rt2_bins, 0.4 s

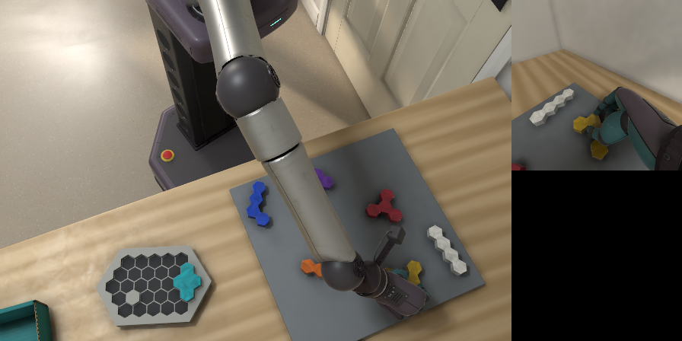R 761 -5 29, -9 55 -83, 99 17 0, 12, tips 15 27 125, 15 64 126, 6 44 67, -10 40 59, -21 40 53. Base. Camera 740 -391 1049, -33 24 -91, 59 81 0

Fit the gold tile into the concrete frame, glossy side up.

0 126 125 155 128 128 123 255 128 128 128 128 128 128 128 129 126 128 129 126 128 128 127 128 128 128
